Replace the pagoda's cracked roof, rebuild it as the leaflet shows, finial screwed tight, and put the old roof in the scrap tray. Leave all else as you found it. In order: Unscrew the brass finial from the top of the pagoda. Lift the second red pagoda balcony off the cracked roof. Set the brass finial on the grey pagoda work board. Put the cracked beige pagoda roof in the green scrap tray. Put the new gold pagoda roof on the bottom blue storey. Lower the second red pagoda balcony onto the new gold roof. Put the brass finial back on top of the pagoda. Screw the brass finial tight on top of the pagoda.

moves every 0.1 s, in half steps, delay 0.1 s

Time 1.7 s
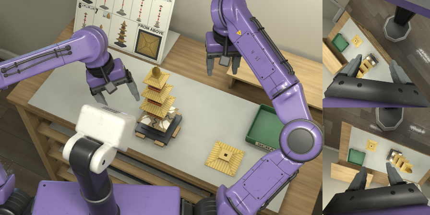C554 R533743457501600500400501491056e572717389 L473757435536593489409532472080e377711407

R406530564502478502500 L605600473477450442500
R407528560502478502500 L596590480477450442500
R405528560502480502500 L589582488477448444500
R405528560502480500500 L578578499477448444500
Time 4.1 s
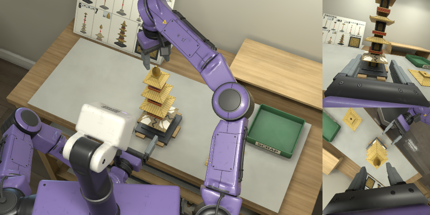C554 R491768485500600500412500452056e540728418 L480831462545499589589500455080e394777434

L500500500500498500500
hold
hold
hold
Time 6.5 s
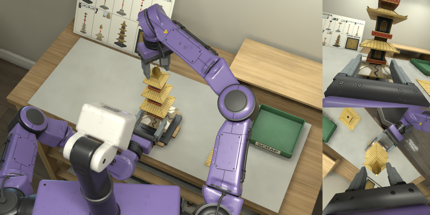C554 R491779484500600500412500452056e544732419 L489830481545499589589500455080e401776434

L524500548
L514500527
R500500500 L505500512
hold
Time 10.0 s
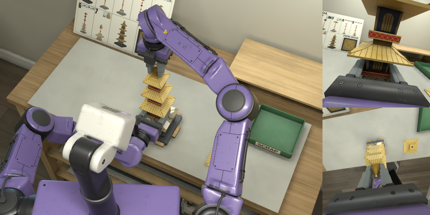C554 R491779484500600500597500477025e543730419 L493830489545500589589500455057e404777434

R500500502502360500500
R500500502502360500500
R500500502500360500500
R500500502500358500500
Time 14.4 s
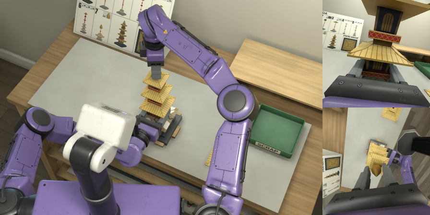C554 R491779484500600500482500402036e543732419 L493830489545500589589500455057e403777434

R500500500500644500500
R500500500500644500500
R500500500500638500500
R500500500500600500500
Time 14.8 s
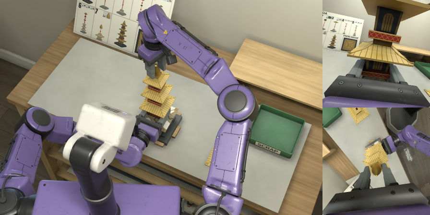C554 R491779484500600500415500447036e544732419 L493830489545500589589500455057e403777434

R500500500500546500464
R500500500500472500500
R500500500500412500500
R500500500500372500500
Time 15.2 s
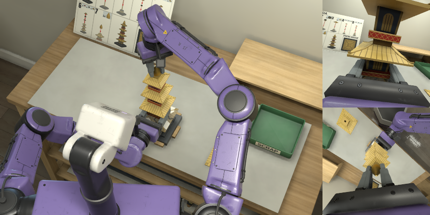C554 R491779484500600500414500450025e543733420 L493830489545500589589500455057e403777434

R500500500500358500500
R502500500500356500500
R502500500500356500500
R502500500500354500500
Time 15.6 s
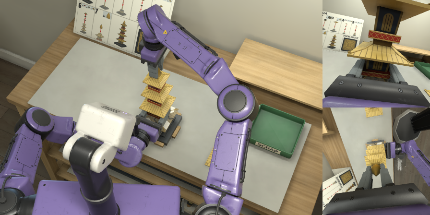C554 R491779484500600500478500402025e543732419 L493830489545500589589500455057e403777434

R502500500500354500500
R502500500500354500500
R502500502500356498500
R502500502500356498500
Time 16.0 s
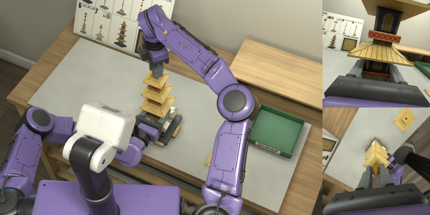C554 R491779484500600500558500418025e543731419 L493830489545500589589500455057e403777434

R502500502500354498500
R502500502500354498500
R502500502500354498500
R502500502500354498500
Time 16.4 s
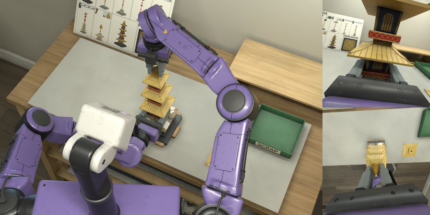C554 R491779484500600500599500488025e543730418 L493830489545500589589500455057e403777434

R500500502500354498500
R500500502502356498500
R500500502502356498500
R500500502502356500500
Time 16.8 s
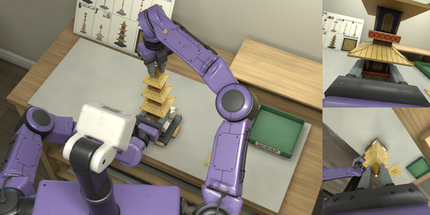C554 R491778484500600500575500566025e543729418 L493830489545500589589500455057e403777434

R500500502500354500500
R500498502500354500500
R500498502502354500500
R500498502502354500500
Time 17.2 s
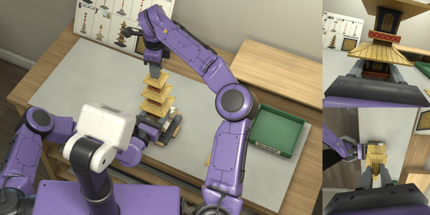C554 R491778484500600500501500600025e542729418 L493830489545500589589500455057e403777434

R500498500502354500500
R500498500502354500500
R500498500500356500500
R500498500500356500500
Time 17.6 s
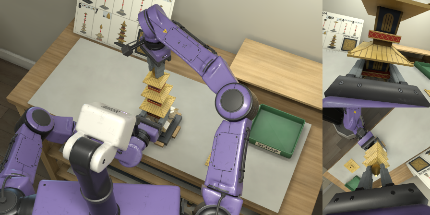C554 R491778484500600500427500568025e542729418 L493830489545500589589500455057e403777434

R500498500500362500500
R500498500500400500500
hold
hold
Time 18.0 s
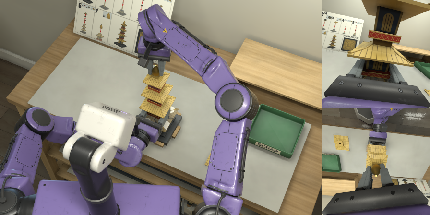C554 R491778484500600500401500512025e542728418 L493830489545500589589500455057e403777434

hold
hold
R500498500500546500511
R500498500500592500500
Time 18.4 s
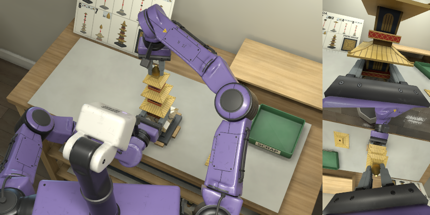C554 R491778484500600500401500514036e542728418 L493830489545500589589500455057e403777434

R500500500500630500500
R500502500500642500500
R500502500500644500500
R500500500500646500500
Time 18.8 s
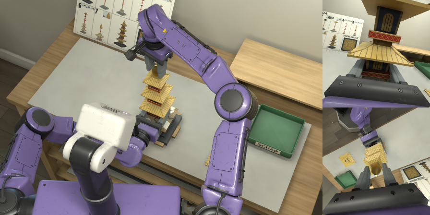C554 R491778484500600500439500579036e542729418 L493830489545500589589500455057e403777434

R500500500500646500500
R500500500500646500500
R500500500502646500500
R500500500502644500500
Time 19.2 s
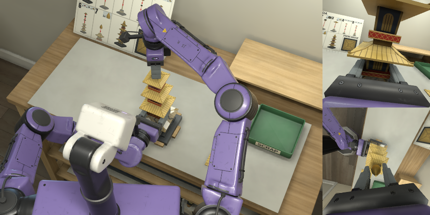C554 R491778484500600500518500598036e542729418 L493830489545500589589500455057e403777434

R500500500502644500500
R500500500500644502500
R500500500500646502500
R500500500500646502500
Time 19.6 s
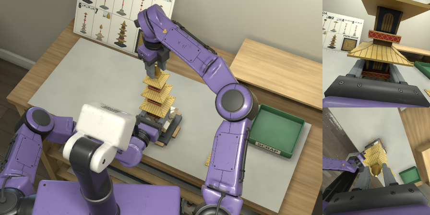C554 R491778484500600500585500552036e543730418 L493830489545500589589500455057e403777434

R500500500500646500500
R500500500500644500500
R500500500500644500500
R500500500500644500500
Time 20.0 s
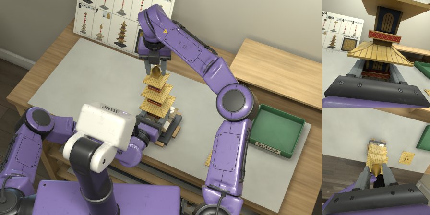C554 R491778484500600501596500472036e543730419 L493830489545500589589500455057e403777434

R500500500500646500500
R500500500500646500500
R500500500500646500500
R500500500500646500500
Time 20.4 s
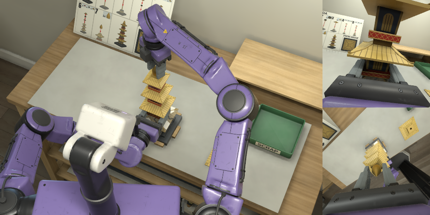C554 R491778484500600501543501410036e543731419 L493830489545500589589500455057e403777434

R500500500500644500500
R500500500500644502500
R500500500500644502500
R500500500500646502500
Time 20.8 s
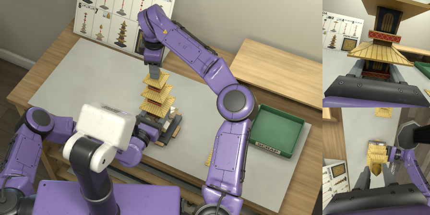C554 R491778484500600501462501407036e543732419 L493830489545500589589500455057e403777434

R500500500500646500500
R500500500500638500500
R500500500500598500500e500496498
R500500498500546500464
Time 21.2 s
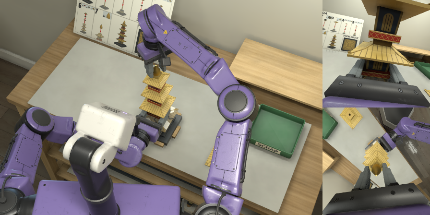C554 R491778485500600501408500461036e544733420 L493830489545500589589500455057e403777434

R500500498500472500500
R500500500500412500500
R500500500500372500500
R502500500500358500500
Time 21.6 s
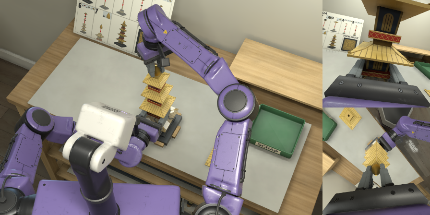C554 R491778484500600501425500434024e543731419 L493830489545500589589500455057e404777434

R502500500500356500500
R502500500500356498500
R502500500500354498500
R502500500500354498500
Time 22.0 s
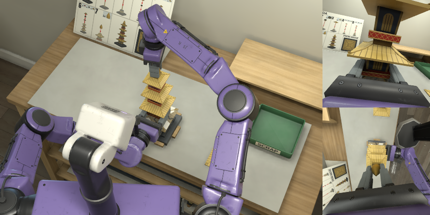C554 R491778484500600501499501400024e543731419 L493830489545500589589500455057e404777434

R502500500500354498500
R502500502500356498500
R502500502500354498500
R502500502500354498500
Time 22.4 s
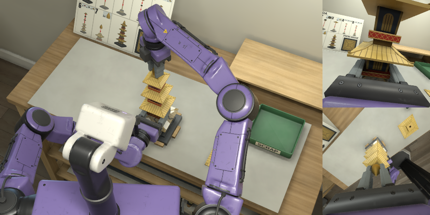C554 R491778484500600500573500432024e543730418 L493830489545500589589500455057e404777434

R502500502500354498500
R502500502500356498500
R502500502502356498500
R502500502502356498500
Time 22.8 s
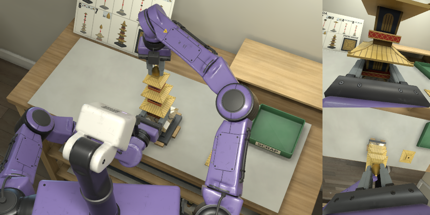C554 R491778484500600500600500509024e543729418 L493830489545500589589500455057e404777434

R500500502502354498500
R500500502500354498500
R500500502500354498500
R500500502500354498500
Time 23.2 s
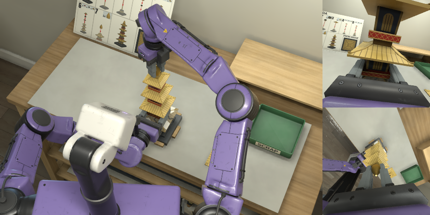C554 R491778484500600500560500580024e542729418 L493830489545500589589500455057e404777434

R500500502502354500500
R500500502502354500500
R500500502500356500500
R500500502500356500500
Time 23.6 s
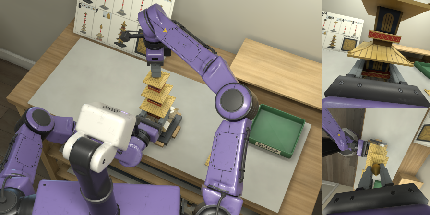C554 R491778484500600500480500598024e542728418 L493830489545500589589500455057e404777434

R500500500500356500500
R500500500500354500500
R500500500500354500500
R500500500500362500500
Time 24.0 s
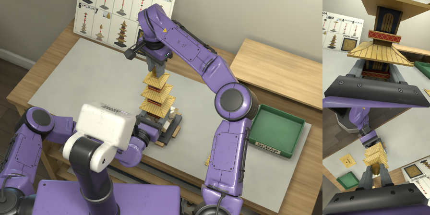C554 R491778484500600500414500551024e542728418 L493830489545500589589500455057e404777434

R500500500500402500500
R500500500500446500500
hold
hold
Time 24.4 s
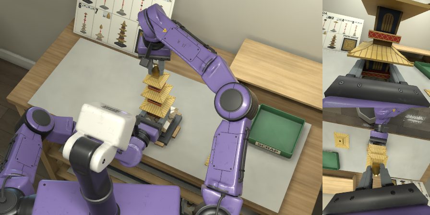C554 R491778484500600500401500510024e542728418 L493830489545500589589500455057e404777434

hold
hold
R500500500500546500512
R500500500500594500500
R500500500500632500500
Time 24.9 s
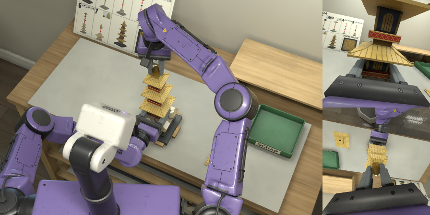C554 R491778484500600500402500521036e542728418 L493830489545500589589500455057e404777434

R500500500500642500500
R500500500500644500500
R500500500500644500500
R500500500502646500500
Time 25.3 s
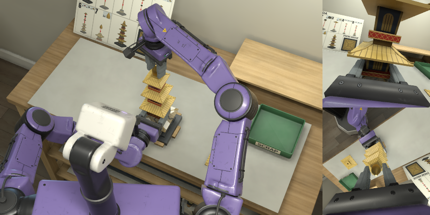C554 R491778484500600500448500585036e542728418 L493830489545500589589500455057e404777434

R500500500502646500500
R500500500502646500500
R500500500500646502500
R500500500500644502500
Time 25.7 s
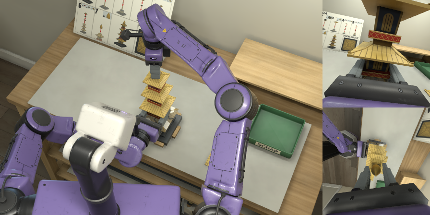C554 R491778484500600501529499596036e542729418 L493830489545500589589500455057e404777434

R500500500500644502500
R500500500500644500500
R500500500500646500500
R500500500500646500500
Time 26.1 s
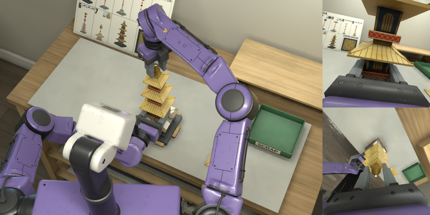C554 R491778484500600500590500543036e542729418 L493830489545500589589500455057e404777434

R500500500500646500500
R500500500500644500500
R500500500500644500500
R500500500500644500500
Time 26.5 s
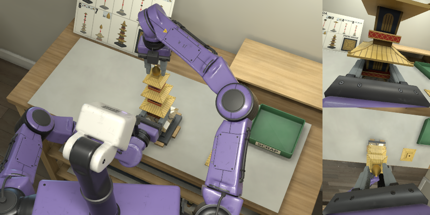C554 R491778484500600500592500462036e543730419 L493830489545500589589500455057e404777434

R500502500500646500500
R500502498500646500500
R500502500500646500500
R500500500500644500500
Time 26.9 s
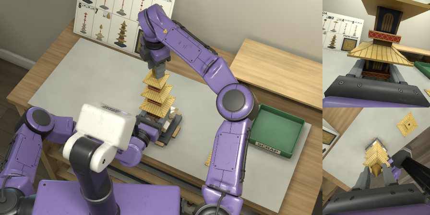C554 R491778484500600500534500406036e543731419 L493830489545500589589500455057e404777434

R500500500500644500500
R500500500500644500500
R500500500500646500500
R500500500500646500500
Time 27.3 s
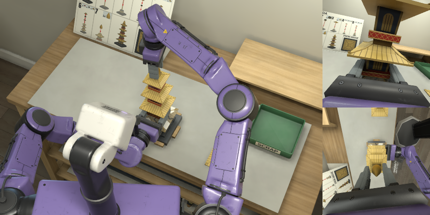C554 R491778484500600500453500412036e543731419 L493830489545500589589500455057e404777434

R500500500500638502500
R500500500500598502500
R500500500500546500464
R500500500500472500500
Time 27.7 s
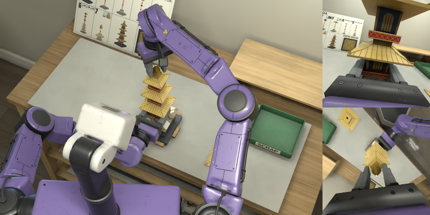C554 R491778484500600500407500464036e544732420 L493830489545500589589500455057e404777434

R500500500500412500500
R500500500500372500500
R502500500500358500500
R502500500500356500500
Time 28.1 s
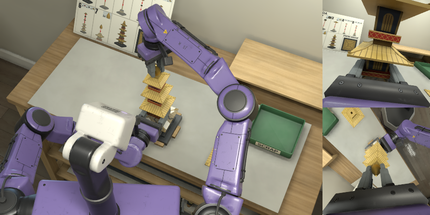C554 R491778484500600500433500426025e543732419 L493830489545500589589500455057e404777434

R502500500500356500500
R502500500500356500500
R502500500500354500500
R502500500500354500500
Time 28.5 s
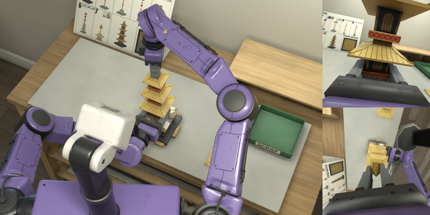C554 R491778484500600500509500400025e543731419 L493830489545500589589500455057e404777434

R502500502500354500500
R502500502500356500500
R502500502500356500500
R502500502502356500500
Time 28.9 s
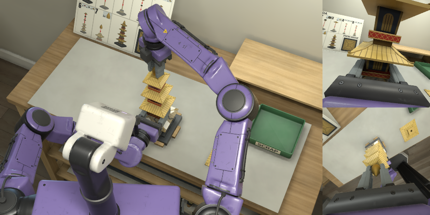C554 R491778484500600500580500440025e543730419 L493830489545500589589500455057e404777434

R502500502502354500500
R502500502502354500500
R500500502502354500500
R500500502502354500500
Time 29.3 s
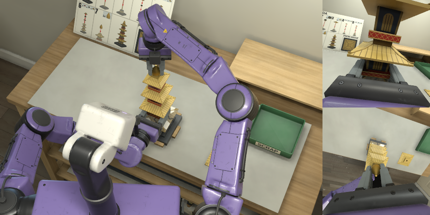C554 R491778484500600500598500519025e543729418 L493830489545500589589500455057e404777434

R500500502502354500500
R500500502500356500500
R500498502500356500500
R500498502500356500500
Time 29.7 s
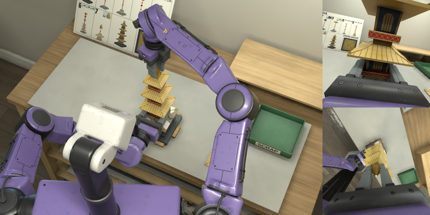C554 R491778484500600500551500586025e542729418 L493830489545500589589500455057e404777434

R500498502500354500500
R500498502500354500500
R500498500502354500500
R500498500502356500500
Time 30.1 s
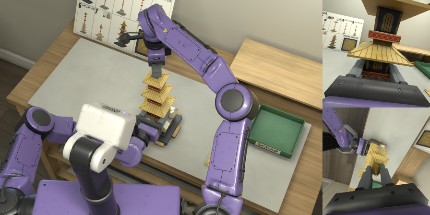C554 R491778484500600500471500596025e542729418 L493830489545500589589500455057e404777434

R500498500500356500500
R500498500500356500500
R500498500500362500500
R500498500500400500500
